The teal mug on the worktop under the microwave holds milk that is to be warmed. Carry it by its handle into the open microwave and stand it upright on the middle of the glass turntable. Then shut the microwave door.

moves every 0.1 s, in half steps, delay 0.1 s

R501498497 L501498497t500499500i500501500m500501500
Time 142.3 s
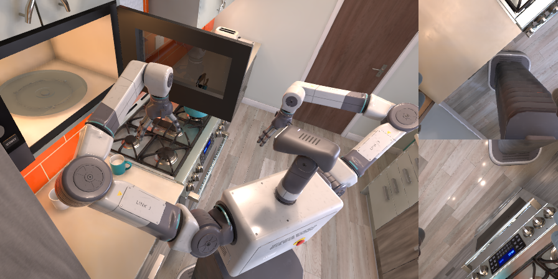C544 R604683447500600500409500458126t500425646i512574647m488574647e690612412 L476660414500600500591500542126t500575645i512426647m488426647e447621327

L502506496499500503500t500494500i500506500m500506500
L504520495499502510500t500488500i500512500m500512500
L508546494499508520500t500488500i500512500m500512500
L513572494501514531500t500490500i500511500m500511500e493512514
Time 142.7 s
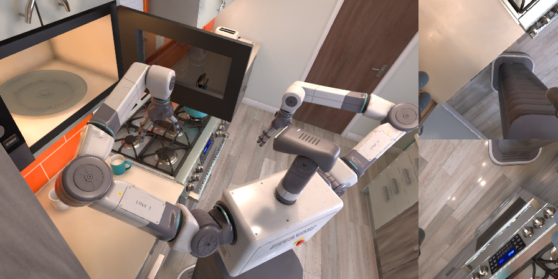C544 R603684447500600500409500458126t500425646i512574647m488574647e690612412 L476663414495600499591504541114t500567646i512435647m488435647e447621327

L518590498509520535500t500493500i500511500m500511500
L522598507520528534500t500495500i500511500m500511500
L525598524533530531500t500495500i500511500m500511500
L528588542543530525500t500494500i500511500m500511500
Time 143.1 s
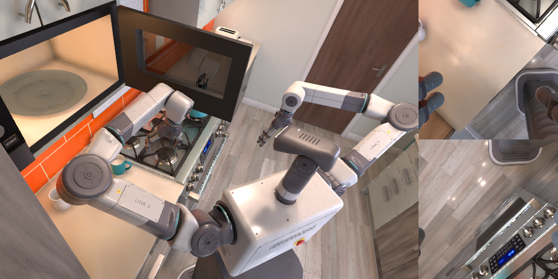C544 R604684447500600500409500458126t500425646i512574647m488574647e690612412 L480683416472595511593524527092t500558646i512448647m488448647e445624330

L528574563550524515500t500493500i500511500m500511500e496510515
L528568582555518504500t500492500i500511500m500511500e497512524
L521566594554510495500t500491500i500512500m500512500e498518540
L513574599554502491500t500491500i500512500m500512500
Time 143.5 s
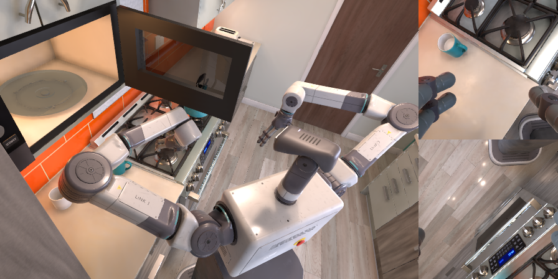C544 R604684447500600500409500459126t500425646i512574647m488574647e690611412 L485699431468582547595524522072t500549646i512461647m488461647e444626334

L492580594547488491500t500491500i500512500m500512500
L471590586538474492500t500491500i500506500m500506500
L449594572528462496500t500489500i500506500m500506500
L435598562521452503500t500488500
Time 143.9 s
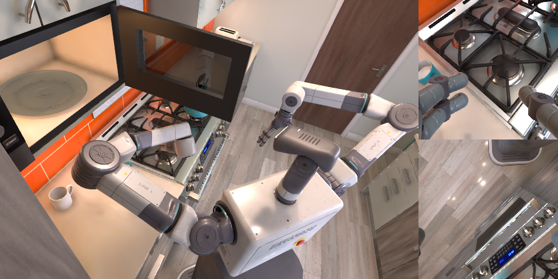C544 R604684447500600500409500458126t500425646i512574647m488574647e690612412 L482716450465567566592511537050t500539646i512472647m488472647e445632348

L431594548514448507500t500498499i500502499m500502499e535554607
L427596539511442509500t500491498i500509498m500509498e542562607
L426594530509440513500t500496500i500501500m500501500e546572599
L426590522507442514500t500493499i500504499m500504499e550580589
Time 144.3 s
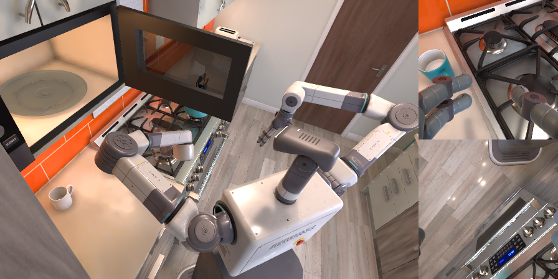C544 R604684447500600500409500458126t500425646i512574647m488574647e690612412 L468736460440559554572510569035t500529645i512478646m488478646e451644370

L425590516508442516500t500486496i500508498m500508498
L421588511509442518500t500499500i500497500m500497500
L426582504508448519500i500495501m500495501
L431574498506454520500
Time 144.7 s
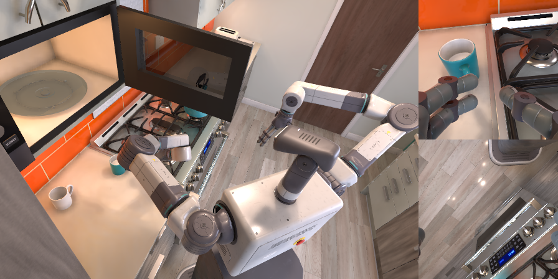C544 R604684447500600500409500459126t500425646i512574647m488574647e690612412 L452755463417548527537512592024t500521644i512480645m488480645e461662386

L445558493505466516500
L461540492503476512500
L478518493503488508500
L492506496
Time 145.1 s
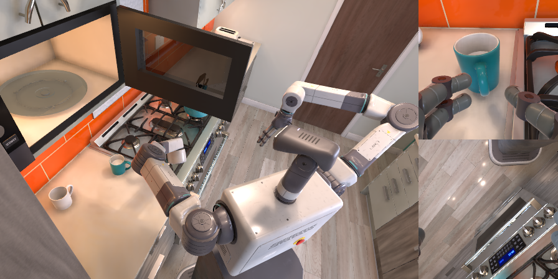C544 R604684447500600500409500458126t500425646i512574647m488574647e690612411 L442766462408539509515513598033t500526645i512475646m488475646e470678392

hold
hold
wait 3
L497496495
hold
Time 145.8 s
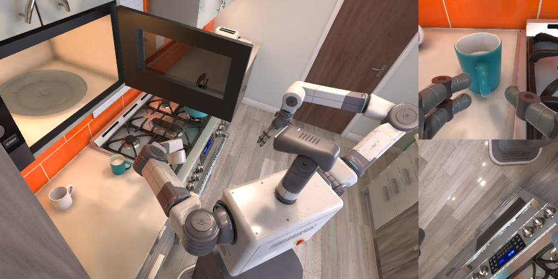C544 R604684447500600500409500459126t500425646i512574647m488574647e690612412 L441767462408538509514512598033t500526645i512475646m488475646e471679393

hold
hold
L493504497
L486516497
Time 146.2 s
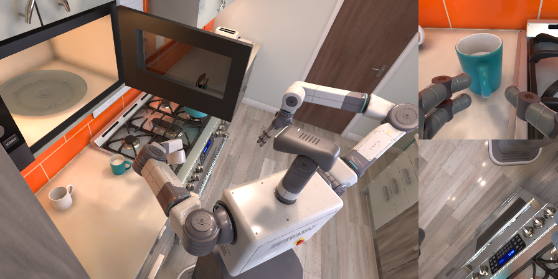C544 R604684447500600500409500458126t500425646i512574647m488574647e690612412 L441767462408538509514512598033t500526645i512475646m488475646e471679393

L477530494
L470540494500502500500
L466540496
L468540495
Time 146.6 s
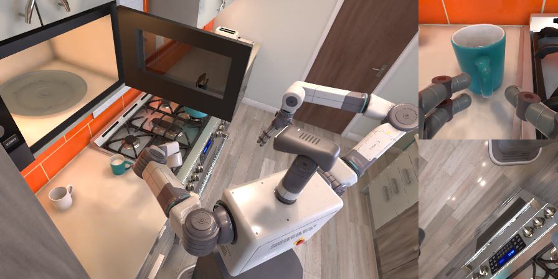C544 R604684447500600500409500458126t500425646i512574647m488574647e690612412 L436774462408538509515512598033t500526645i512475646m488475646e471683392

L472534497
L476528497
L481522496
L485516496
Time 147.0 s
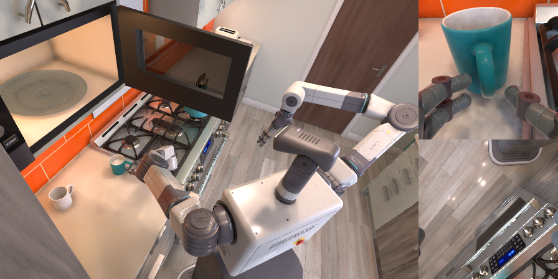C544 R604684447500600500409500458126t500425646i512574647m488574647e690612412 L430781461408538509515512598033t500526645i512475646m488475646e473689392

L491510497
hold
hold
hold
hold
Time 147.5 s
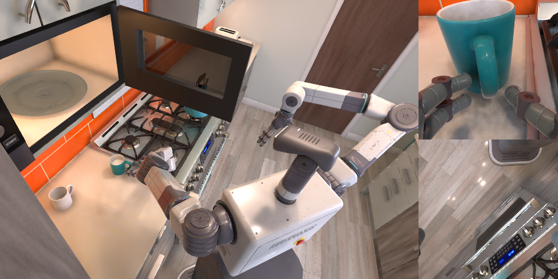C544 R604684447500600500409500458126t500425646i512574647m488574647e690612412 L429783461408538510515512598033t500526645i512475646m488475646e474692391

Lt500498500i500502500m500502500
Lt500496500i500504500m500504500
Lt500496500
Lt500496500i500504500m500504500
Lt500496500i500504500m500504500
Lt500496500i500504500m500504500
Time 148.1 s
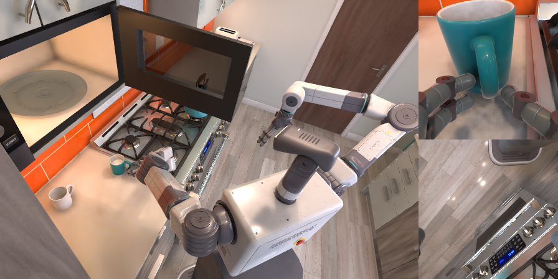C544 R604684447500600500409500458126t500425646i512574647m488574647e690612412 L429783461408538510515512598024t500521645i512479646m488479646e473692391

Lt500496500i500504500m500504500
Lt500496500i500504500m500504500
Lt500496500i500504500m500504500
Lt500496500i500504500m500504500
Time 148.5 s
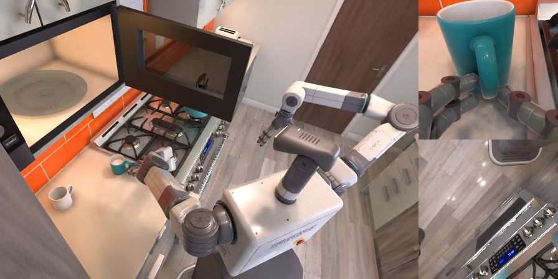C544 R604684447500600500409500458126t500425646i512574647m488574647e690612412 L429783461408538510515512598015t500517645i512484646m488484646e473692391

Lt500501500i500504500m500504500
Li500504500m500504500
Li500504500m500504500
Li500505500m500505500
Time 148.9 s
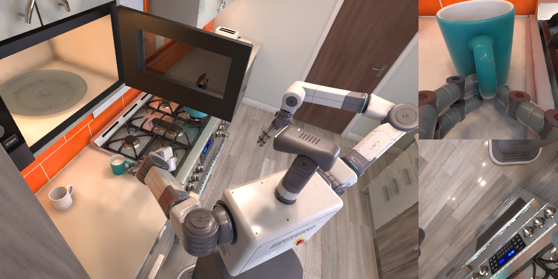C544 R604684447500600500409500459126t500425646i512574647m488574647e690612412 L429783461408538510515512598011t500517645i512488646m488488646e474692391

Li500505500m500505500
Li500505500m500499500
Li500500499m500501500
Lt500492497i500504498m500506497
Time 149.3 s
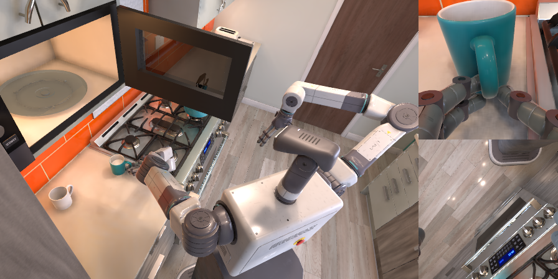C544 R604684447500600500409500458126t500425646i512574647m488574647e690612412 L429783461408538510515512598008t500517645i512494647m488490647e473692391

Lt500487495i500507496m500510496
Lm500510496
Lt500489496m500510496
Lt500487494i500507497m500512494
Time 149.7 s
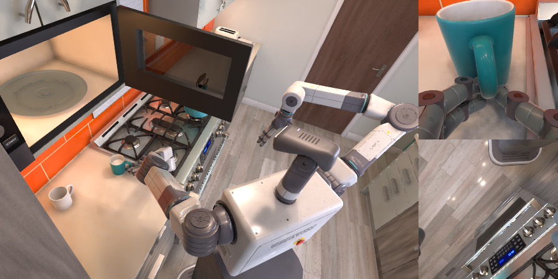C544 R604684447500600500409500459126t500425646i512574647m488574647e690612412 L429783461408538509515512598003t500514644i512496645m488491646e474692391

Lt500484493i500509496m500515493
Lt500485493
Lt500484493
Lm500516493
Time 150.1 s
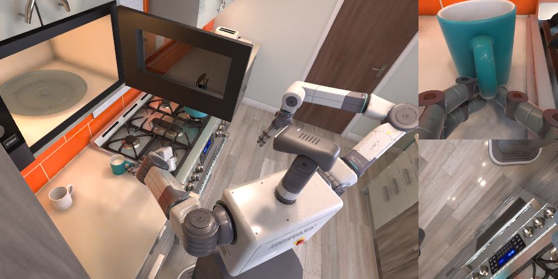C544 R604684447500600500409500458126t500425646i512574647m488574647e690612411 L429783461408538509515512598002t500513644i512497644m488491646e474692391

hold
L502496499
hold
L502496499
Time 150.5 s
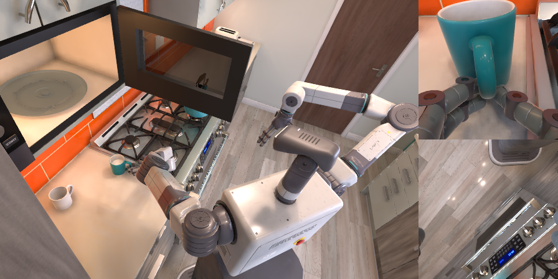C544 R604684447500600500409500458126t500425646i512574647m488574647e690612412 L429783461408538509515512598002t500513644i512497645m488491647e474692391

hold
hold
L501490497499500503500
L502484499499500506500
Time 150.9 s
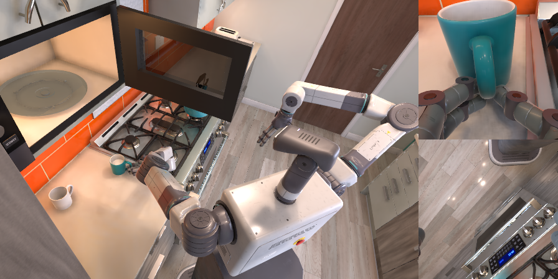C544 R604684447500600500409500458126t500425646i512574647m488574647e690612412 L429783461408538509515512598002t500513644i512497645m488491647e474692391

L502474499499502510500
L501468497500502514500
L499464496501500516500t500483491i500512494m500518491
L501462497501500516500t500481490i500516492m500519491
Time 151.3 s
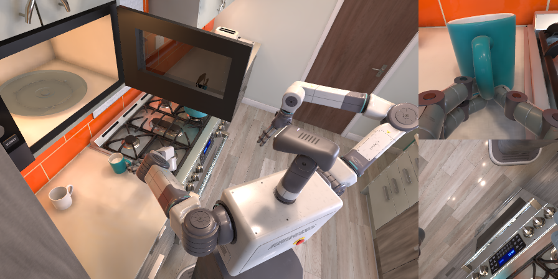C544 R604684447500600500409500459126t500425646i512574647m488574647e690612411 L429778462406532510515514598002t500513644i512495646m488492646e474690392

L501468497500500514500t500478488i500518490m500521489
L501476497501500512500t500479489
L501486497
hold
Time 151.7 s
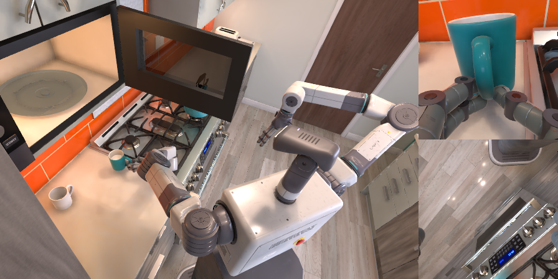C544 R604684447500600500409500458126t500425646i512574647m488574647e690612411 L429773462404524510514515598002t500512644i512495646m488492646e475688393

hold
hold
hold
L502486496503498505500
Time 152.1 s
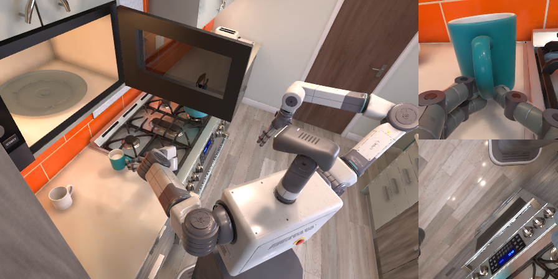C544 R604684447500600500409500458126t500425646i512574647m488574647e690612411 L429773462403524510514515598002t500512644i512495646m488492646e475688393

L503472493504498507500
L505452489504500507500
L508434480504502507500
L514416467505502504500
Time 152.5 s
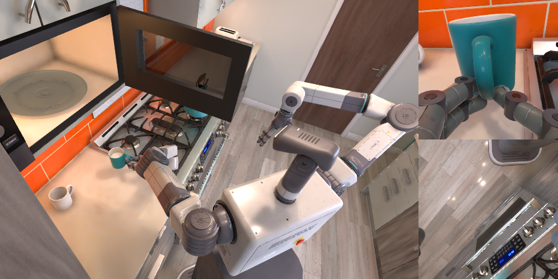C544 R604684447500600500409500458126t500425646i512574647m488574647e690612411 L430767461403521510513513598002t500512644i512495646m488492646e473685393

L519408456502504503500
L520398451501506502500
L523398448499506503500
L523394448499504503500i500518489m500521490
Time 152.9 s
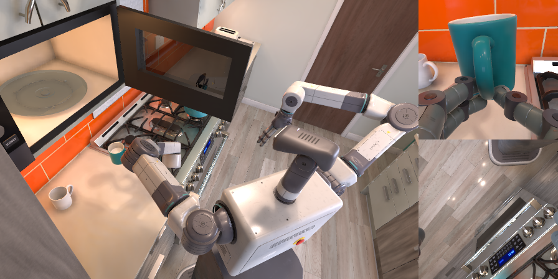C544 R604684447500600500409500458126t500425646i512574647m488574647e690612411 L434748452403521515517512598002t500512644i512495646m488492646e463668388

L523396448499504503500
L522396450499504503500
L523398448499504503500
L523398451501506502500
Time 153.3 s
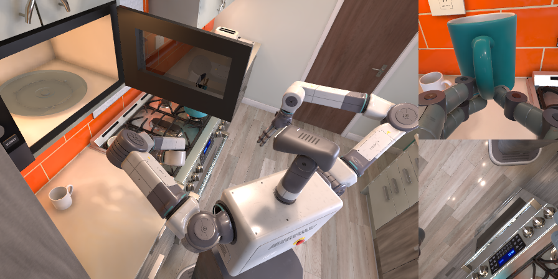C544 R604684447500600500409500458126t500425646i512574647m488574647e690612412 L439727442404521519521512597002t500513644i512496646m488492646e456650379

L523396451502506503500
L523394451501504504500e491428443
L523394451499504503500e495430438
L522392457499504503500e495436434
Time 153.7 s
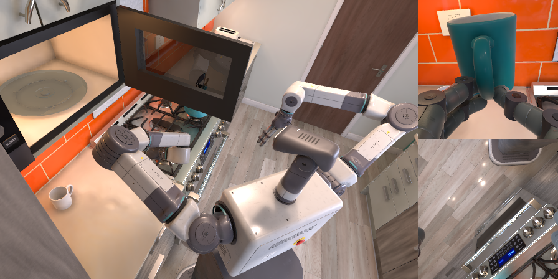C544 R604684447500600500409500458126t500425646i512574647m488574647e690612412 L443707433405520523526512596002t500513644i512496646m488492646e453635367

L521392460499504503500e495444431
L518390466e498448432
L516390470501502502500e502454431
L515386476502502503500e504458430
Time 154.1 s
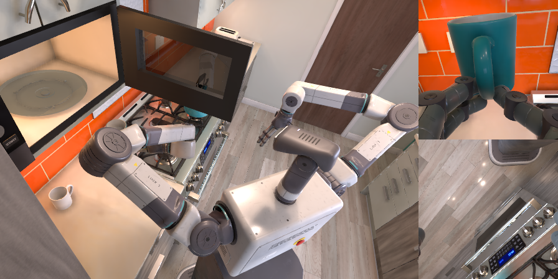C544 R604684447500600500409500459126t500425646i512574647m488574647e690612412 L448685425406521526529512595002t500513644i512496646m488492646e452623351

L515388478e506464436
L513384484e507466442
L511386488501500502500e511470447
L510384493e513472455
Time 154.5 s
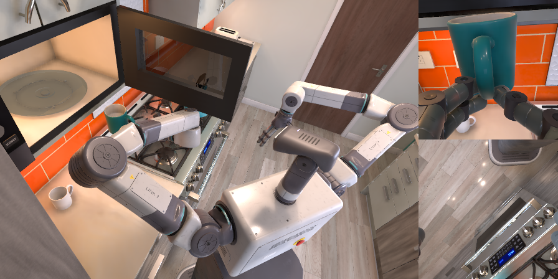C544 R604683447500600500409500458126t500425646i512574647m488574647e690612412 L450662421406520527530512595001t500512644i512496646m488492646e452615337

L509382496e516476463
L507384500t500480490i500519489e519476471
L507388503e520476480
L505406504499498503500e519478490
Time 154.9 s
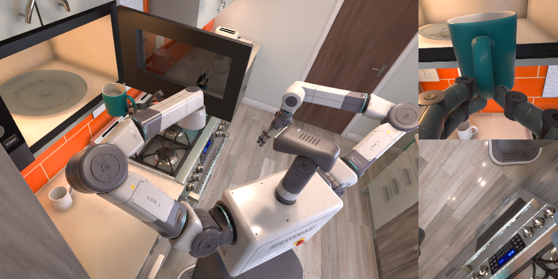C544 R604684447500600500409500459126t500425646i512574647m488574647e690612412 L452639421406521527530512595001t500513644i512496646m488492646e456610329

L504418502e517480493
L504444499e512488497
L504462499e508492497
L502482499e504496499
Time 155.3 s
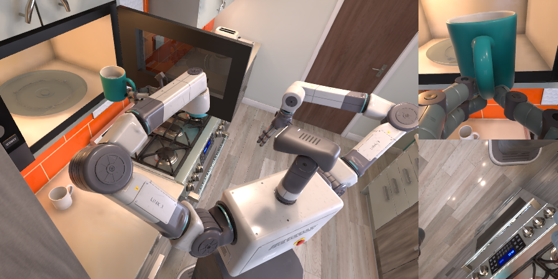C544 R604684447500600500409500458126t500425646i512574647m488574647e690611412 L452625422406521526529512595001t500513644i512496646m488492646e459606327

L501490497502500503500e503498501
Le501498502
hold
hold
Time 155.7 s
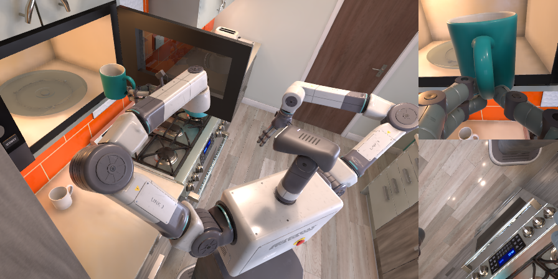C544 R604684447500600500409500458126t500425646i512574647m488574647e690612412 L452623422406520526529512595001t500513644i512496646m488492646e459606326

hold
hold
L502496496
hold
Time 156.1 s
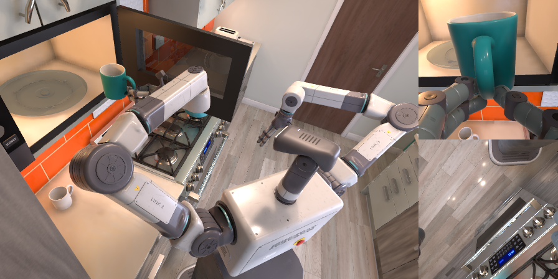C544 R604684447500600500409500459126t500425646i512574647m488574647e690611412 L452624422406520526529512595001t500513644i512496646m488492646e459606326

hold
L492496496
L479496497501498502500i500519488
L458498499501496502500
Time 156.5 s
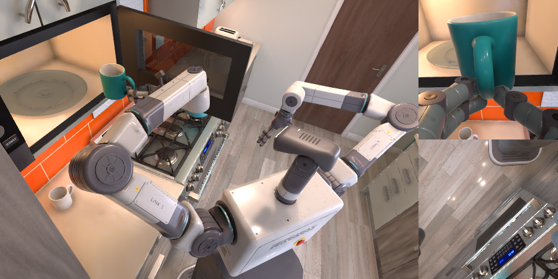C544 R604684447500600500409500458126t500425646i512574647m488574647e690611412 L451624422406520526529512595001t500513644i512496646m488492646e459606326

L442498500501494502500e479524497
L426498501500492500500e468536499
L416498500498490501500
L412496501499490503500
